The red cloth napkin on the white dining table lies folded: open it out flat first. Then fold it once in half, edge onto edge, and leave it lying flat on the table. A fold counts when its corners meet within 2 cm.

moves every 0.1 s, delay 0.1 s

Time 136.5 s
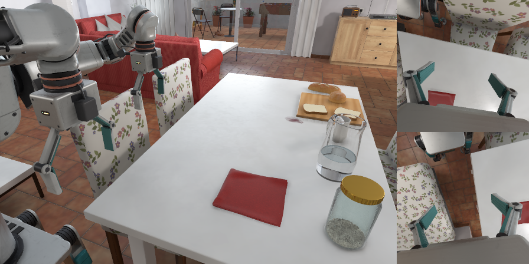C530 R441585361500600500538500592144e390513294 L457593470500600500538500592144e409561530

hold
R500504500 L500504500
R501512500500500501500e507514496 L501511500500500501500e503510499
R501518500e510521493 L500517500e503517499
R501517500e510521492 L501516499e503518500
R501506499500500499500e504509495 L501507499500500499500e501510501
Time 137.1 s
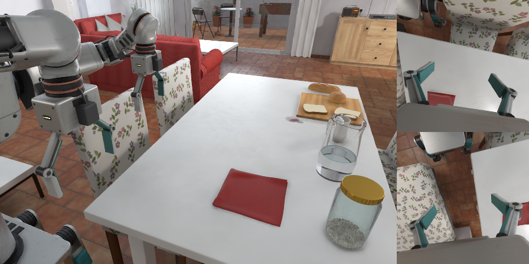C530 R441589361499600500538500593144e393519292 L457597470499600500538501593144e409566530

R498497500 L499499500
hold
hold
R501502500
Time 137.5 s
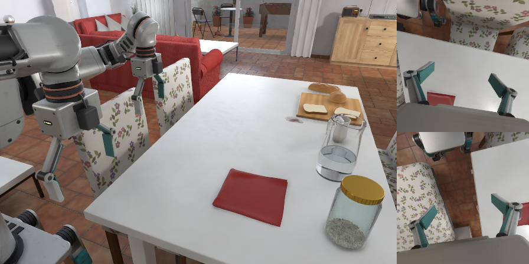C530 R441589361501600500538500593144e393519291 L456597470500600500538500593144e409567530

hold
L500500499
L505502496499501499500
L512504491499502499493
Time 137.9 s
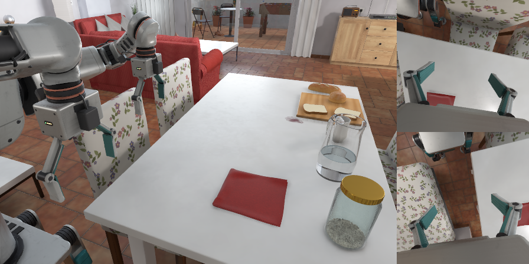C530 R441589361500600500538500593144e393519291 L457597469500600500538500593144e409566530

L522507485498504498500
L530509479498505496487
L539513472496507495500
L545515467496508494494e522470487
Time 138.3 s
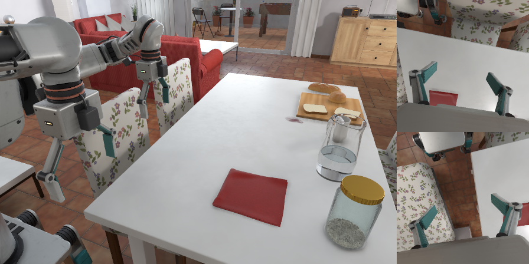C530 R441589361500600500538500593144e393519291 L464600464502600498542501591131e414559528

L549517464495509493500e525470483
L550517462495509493493e528475480
L550517462494509493500
L548517463494509493493
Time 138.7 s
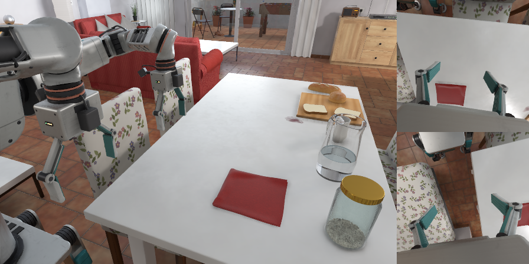C530 R441589361500600500538500593144e393519291 L481606452508599493551502586118e424548520

L548519463494509492500
L547519463494509492494
L546519464494509492500
L546519464494509493493e527501472
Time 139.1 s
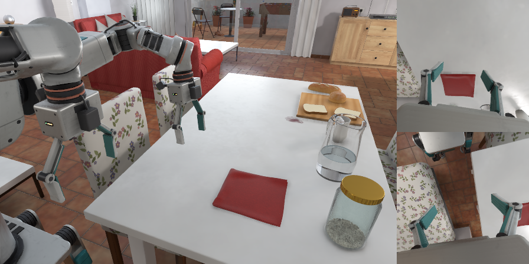C530 R441590361500600500538500593144e393519291 L497612439514598486560503580105e434543510

L546520464494509493500e527505472
L546521464494509493493e527507470
L546521464494509492500e526508469
L546520464495508492494e524502466
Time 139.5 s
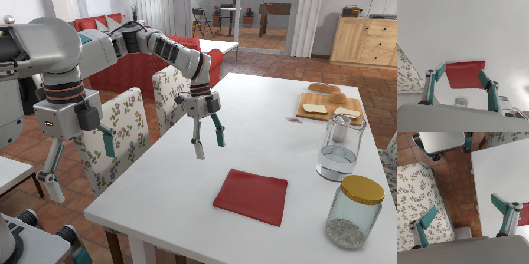C530 R441590361500600500538500593144e393519291 L513619427519596478569503572090e444545499

L544520465495508493500e524498461
L543520467495508493497e522501462
L538516472496507494500e519510468
L530513478496506495500e515513475
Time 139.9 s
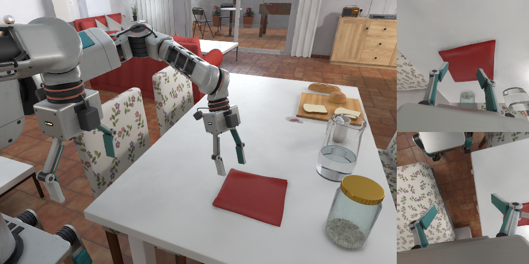C530 R441589361500600500538500593144e393519291 L529626415523593471576501565081e452546486

L521510484497504496500e510512484
L514507490
L507504494
L504500498499500499500
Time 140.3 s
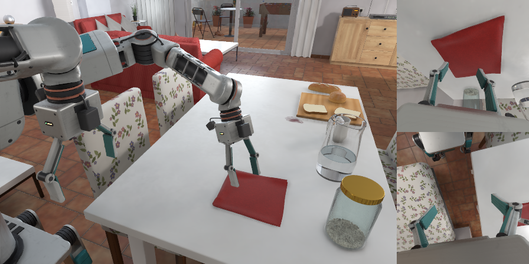C530 R441590361500600500538500593144e393519291 L536630409525591467579500561081e455549481

hold
hold
hold
L498511500e501501498
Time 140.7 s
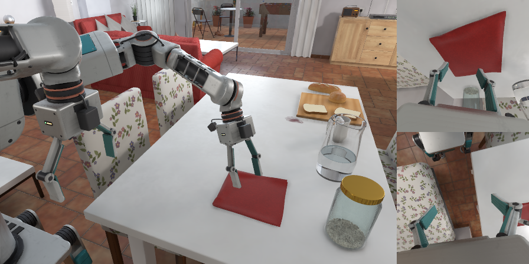C530 R441589361500600500538500593144e393519291 L536629409526591466579500561081e455549481

L497521500e502502496
L497531500e503506495
L497532501
L499527501
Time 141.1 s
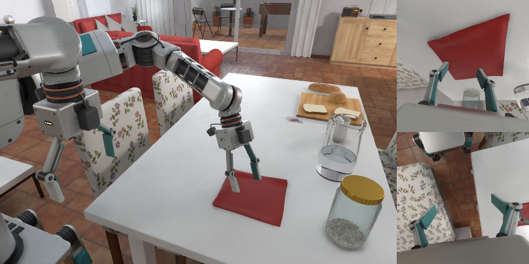C530 R441590361500600500538500593144e393519291 L535637409525591466579500561081e456551479

L499519501
L500515500
L500513500
L500510500
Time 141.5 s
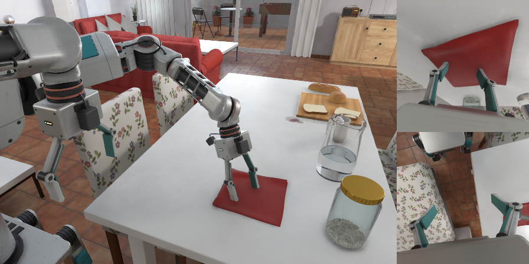C530 R441589361500600500538500593144e393519291 L535643409526591466579500561082e456553479

L499509501500500500497
hold
hold
L500509501501500501500
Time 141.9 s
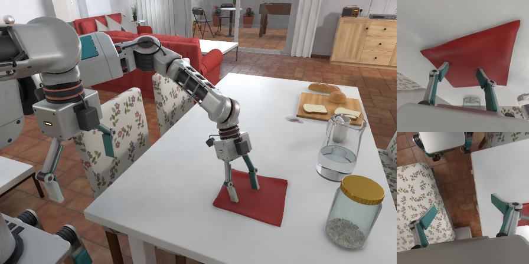C530 R441590361500600500538500593144e393519291 L535643409526590466579500561080e456553479

hold
hold
hold
R501501499500502500497 L489506500501500501500e498491501
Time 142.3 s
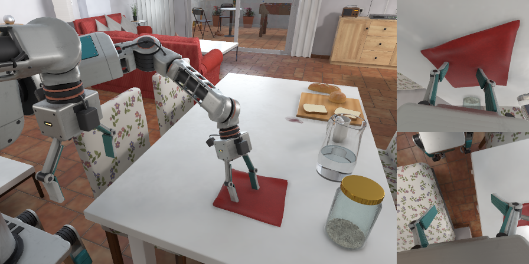C530 R441590361500600500538500593144e393519291 L535643409526590466579500561080e456553479

R501503498500505500490 L477504500502500502500e496482503
R500506496500509500500 L461504499504500503500
R499509494500513500484 L451503499506500505500
R500512493500517500500 L445504499507500506500
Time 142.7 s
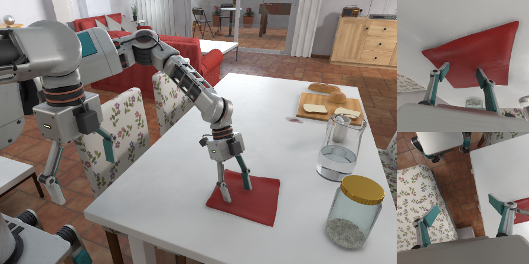C530 R441591359500600500546500589124e393520290 L525643408524592469579500561079e454546480

R500515491500520500491 L442504499507501506500
R500516490500522500500 L441504498507501506500
R499517490500522500490 L440504498507501506500
R499517490500522500500 L441504498507500506500
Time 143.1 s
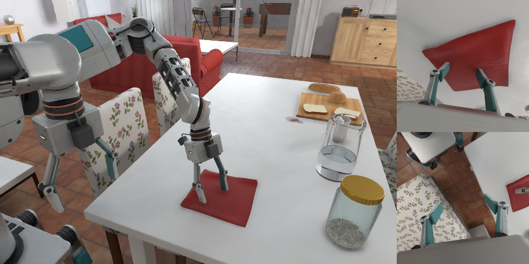C530 R440597356500600500567500574106e393523287 L506643407519595476580500561079e452537481

R500518490500522500490 L441504499507500506500
R500518490500523500500 L441504499507500506500e496486497
R500518490500523500490 L440504499507500506500e498495499
R500518491500522500500 L440504499507500506500e499496498
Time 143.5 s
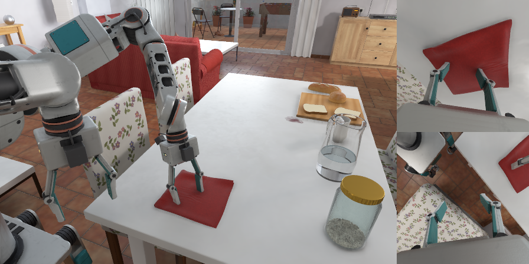C530 R440603353500600500585500553086e394526283 L486644407513598483580500561079e450531481

R499518491500522500491 L440504500507500506500e500499499
R499518490500522500500 L440504500507500506500e501497496
R500519489500523500490 L440504501507500506500e502499496
R500520490500522500500 L441504502507500506500e504504495
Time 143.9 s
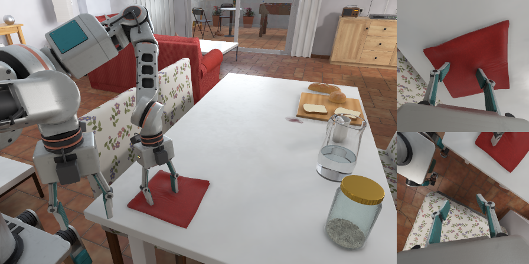C530 R440609349500600500596500529067e394529280 L466644406508599491579499561079e449530480

R499520490500522500491 L441504502506501506500e505507493
R499520491500522500500 L446504503506500505500e505502491
R500519490500523500490 L453504503505500505500e505503490
R499519490500523500500 L464504502504500504500e505502491
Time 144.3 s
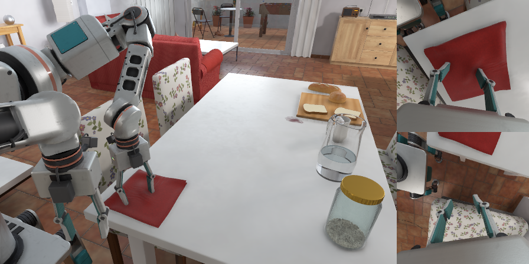C530 R440616346500600500600500502049e394533277 L447644407503600498580499560078e451530477

R499520490500522501492 L476502502e503503494
R500521490500521501500 L487495500e500499500
R500519491500520500495 L494488499501501502496e498499505
R499515493499517500500 L500485496500504501500
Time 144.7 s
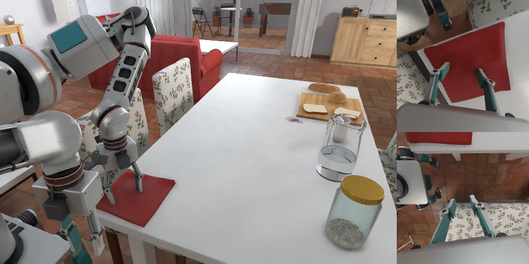C530 R440623342500600501597501476035e395538274 L441643407500600500580500560079e451530476

R499511495499513500500 L504486493500509501492
R500508496500509500500 L507491488500514500500
R500507497500506500500 L509495485500518500494
L510497482500521500500
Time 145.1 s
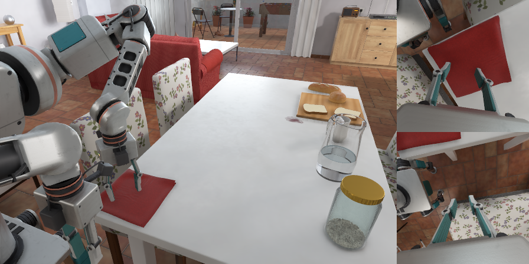C530 R439626341500600500593500463035e395540272 L443639403500600500588500548065e451529475

L510497481500521500495e507507486
L511497481500522500500
L511497481500521500494
L511498481500522500500
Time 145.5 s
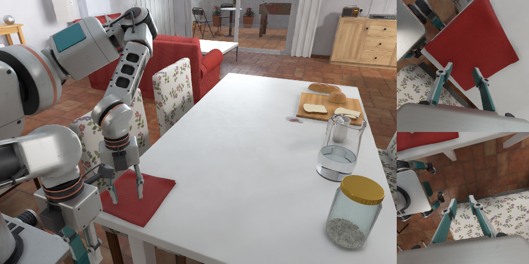C530 R439626341500600500592500462035e394540273 L447637397500600500597500524054e453531470

L511498481500521500494
L511497481500522500500
L511497481500521500495
L511497481500522500500e506509489
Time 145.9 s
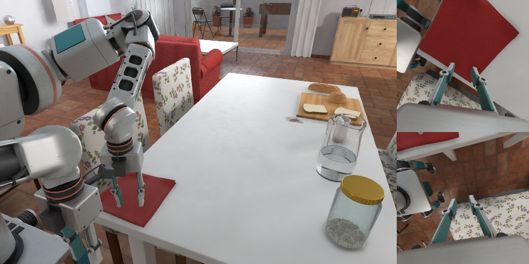C530 R439626341500600500592500462035e394540273 L451636390500600501600500497043e455532465

L511498482500521500494
L511498482499521500500
L510499483499520500497
L508502485499518500500e505511491
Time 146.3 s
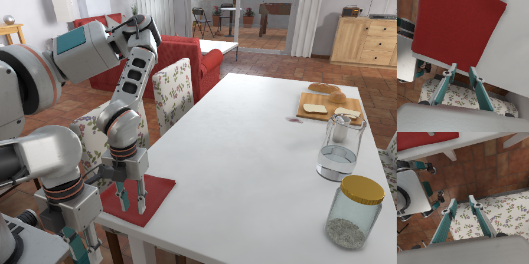C530 R439626341500600500593500462035e394540273 L454636384500600500596500472033e457535460

L506506488500514500500e506515492
L504512493500508500500e507521496
L502516496e506520498
L501514499
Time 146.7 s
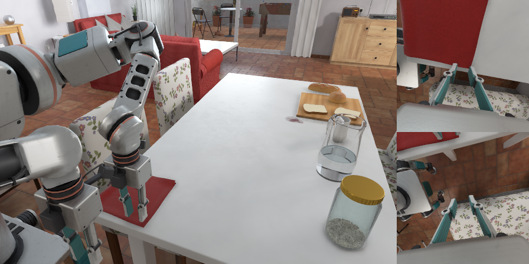C530 R439627341500600500593500462035e395540273 L456639381499600501592501460033e459541458

hold
hold
hold
hold
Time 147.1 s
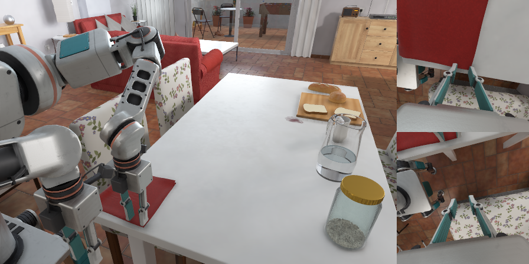C530 R439626341500600500592500462035e394540273 L456641381500600500592500460033e460543458

hold
L498502502
L495503505
L494505507
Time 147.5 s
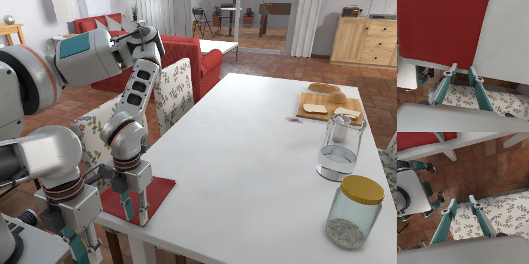C530 R439627341500600500593500462035e394540273 L456641381500600500592500460033e459543459

L493505508
L494506507
L493506507
hold
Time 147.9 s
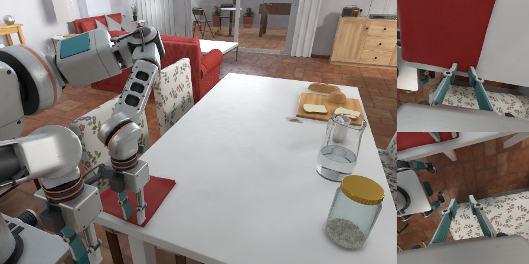C530 R439627341500600500593500462035e394540273 L453643384500600500592500460033e459544460

hold
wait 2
L500500501
L500498501
L500499501
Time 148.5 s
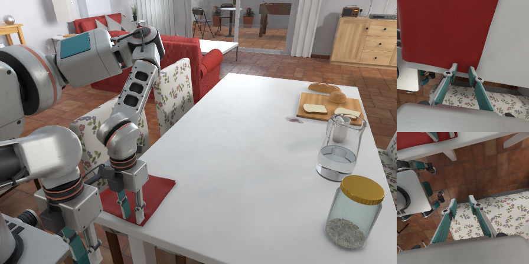C530 R439627341500600500592500462035e395540273 L453643384500600500592500460033e459543461

L500500500500500500490
L500501501500500500490
L501501501500500500490
L501501502500500500493
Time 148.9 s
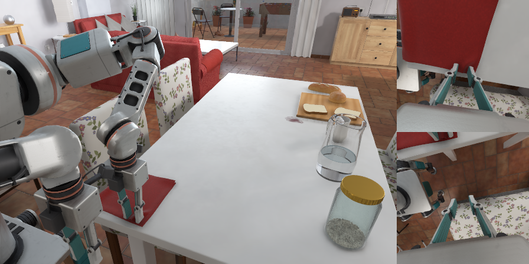C530 R439627341500600500593500462035e394540273 L453643385500600500592500460023e459543461

L501500502500500500490
L501500502500500500491
L501500502500500500493
L501500502
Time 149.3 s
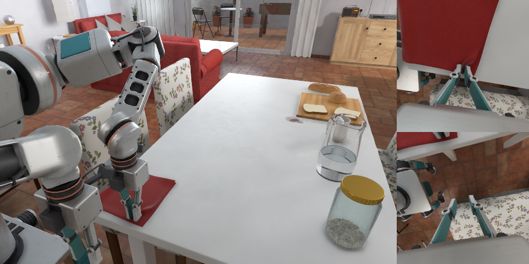C530 R439627341500600500593500462035e394540273 L453643385500600500592500460005e459543462

L501500502500500500495
L501500502
L501500502
hold
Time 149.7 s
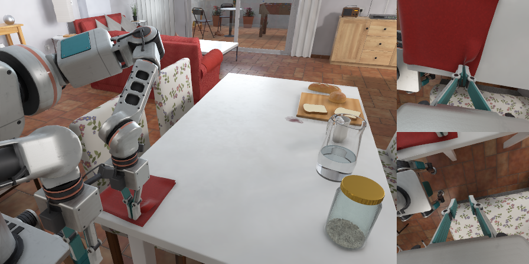C530 R439627341500600500593500462035e394540273 L453643386500600500592500460001e459543463

hold
hold
L500491503e498498505
L501482506e496493511
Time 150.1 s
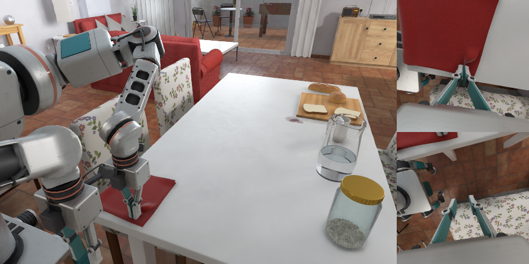C530 R439627341500600500593500462035e394540273 L453643387500600500592500460001e459543463

L501474510
L500473513
L500474515496500502500
L499477516493500503500
